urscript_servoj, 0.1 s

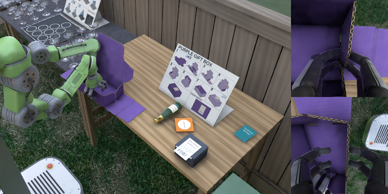R joints -18 -18 63 60 41 -115 -128, 497 -50 839, 17 10 -98, -98 -8 -18, 40, tips 19 -26 130, 18 30 131, -18 30 131, -18 -28 130. L joints -11 22 46 17 40 -120 -33, 543 111 794, -22 5 -97, -8 99 7, 0, tips 18 11 147, 18 -2 142, -18 -5 139, -18 8 140. Torso joints 708. Base. Camera -180 -1188 2033, 49 53 -69, 73 -68 0
servoj([-0.3144, -0.3195, 1.1068, 1.0410, 0.7096, -2.0055, -2.2397]) # right
rq_move(173) # right
set_thumb([0.019, -0.026, 0.130]) # right
set_index([0.018, 0.030, 0.131]) # right
set_middle([-0.018, 0.030, 0.131]) # right
set_ring([-0.018, -0.028, 0.130]) # right
servoj([-0.1896, 0.3780, 0.7959, 0.2904, 0.7040, -2.0971, -0.5805]) # left
rq_move(255) # left
set_thumb([0.018, 0.011, 0.147]) # left
set_index([0.018, -0.002, 0.142]) # left
set_middle([-0.018, -0.005, 0.139]) # left
set_ring([-0.018, 0.008, 0.140]) # left
set_torso([0.708])
set_base([0.000, 0.000, 0.0000])

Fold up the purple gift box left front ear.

servoj([-0.2964, -0.3340, 1.1111, 1.0508, 0.7172, -2.0120, -2.2533]) # right
rq_move(175) # right
set_thumb([0.019, -0.024, 0.130]) # right
set_index([0.018, 0.032, 0.131]) # right
set_middle([-0.018, 0.031, 0.131]) # right
set_ring([-0.018, -0.023, 0.130]) # right
servoj([-0.1866, 0.4157, 0.7315, 0.2764, 0.6959, -2.0666, -0.5995]) # left
set_thumb([0.018, -0.005, 0.140]) # left
set_index([0.018, 0.008, 0.137]) # left
set_middle([-0.018, 0.003, 0.137]) # left
set_ring([-0.018, -0.004, 0.137]) # left
set_torso([0.707])
